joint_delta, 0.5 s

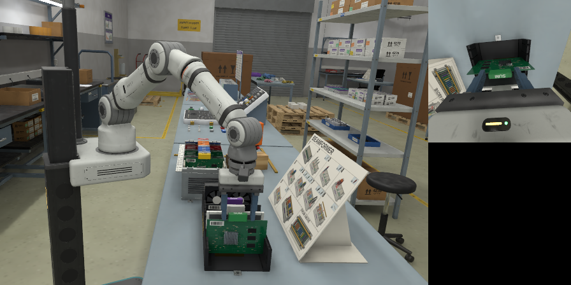R joints 76 53 68 0 59 -142, 221 -660 130, 0 0 -100, -91 42 0, 64. Torso joints 594. Base. Camera -250 -1379 549, 46 85 -26, 88 -46 5

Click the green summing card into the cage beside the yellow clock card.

R500499501500501500476 B500500500
